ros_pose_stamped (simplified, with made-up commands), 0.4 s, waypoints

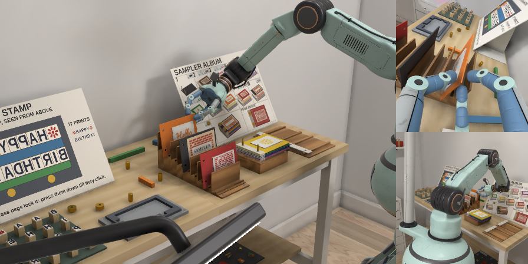R 613 211 151, 11 90 -41, 97 -20 -17, 18, tips 0 -17 146, 15 9 147, -15 9 146. Base. Camera -405 1675 821, 52 -77 -38, -82 -57 1
pose: {position: {x: 0.6133, y: 0.2113, z: 0.1507}, orientation: {x: -0.679, y: -0.494, z: -0.371, w: 0.396}}
gripper: {position: 0.0185}
thumb: {thumb_x: 0.0000, thumb_y: -0.0173, thumb_z: 0.1464}
index: {index_x: 0.0151, index_y: 0.0086, index_z: 0.1466}
middle: {middle_x: -0.0148, middle_y: 0.0085, middle_z: 0.1464}
base: {forward: 0.0000, left: 0.0000, turn_left: 0.000}

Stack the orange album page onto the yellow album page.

pose: {position: {x: 0.6131, y: 0.2109, z: 0.1510}, orientation: {x: -0.682, y: -0.497, z: -0.368, w: 0.391}}
gripper: {position: 0.0039}
thumb: {thumb_x: 0.0000, thumb_y: -0.0087, thumb_z: 0.1465}
index: {index_x: 0.0078, index_y: 0.0044, index_z: 0.1468}
middle: {middle_x: -0.0086, middle_y: 0.0043, middle_z: 0.1466}
base: {forward: -0.0001, left: 0.0012, turn_left: -0.001}
